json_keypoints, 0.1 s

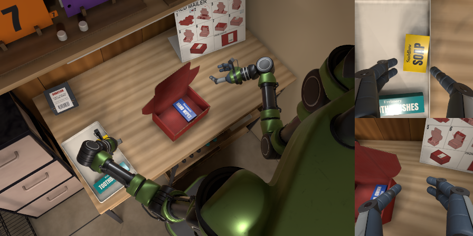R 483 -352 996, 76 7 -64, 9 -100 0, 52, tips 0 -35 146, 12 34 147, -12 35 147. L 574 248 872, 26 -5 -96, -19 -98 0, 67, tips 0 43 145, 12 -42 147, -12 -42 147. Base. Camera 132 369 2094, 25 -34 -90, -69 -72 8
{"right": {"points": [391.8, -359.8, 1073.0, 480.3, -315.7, 996.1, 486.6, -387.5, 996.0], "thumb": [0.0, -34.9, 145.6], "index": [11.5, 34.1, 146.7], "middle": [-11.5, 34.6, 146.7]}, "left": {"points": [542.5, 253.7, 987.7, 565.4, 204.7, 872.0, 582.2, 290.5, 872.1], "thumb": [0.0, 42.6, 144.9], "index": [11.5, -41.8, 146.9], "middle": [-11.5, -42.0, 146.8]}, "base": [0.0, 0.0, 0.000]}

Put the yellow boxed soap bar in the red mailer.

{"right": {"points": [391.7, -359.7, 1073.2, 480.2, -315.5, 996.3, 486.5, -387.7, 996.1], "thumb": [0.0, -35.4, 145.5], "index": [11.5, 34.0, 146.9], "middle": [-11.5, 34.8, 146.6]}, "left": {"points": [558.9, 251.4, 988.0, 581.8, 202.4, 872.2, 598.6, 288.3, 872.3], "index": [11.5, -42.1, 146.9], "middle": [-11.5, -41.9, 146.9]}, "base": [-0.1, 0.0, 0.000]}
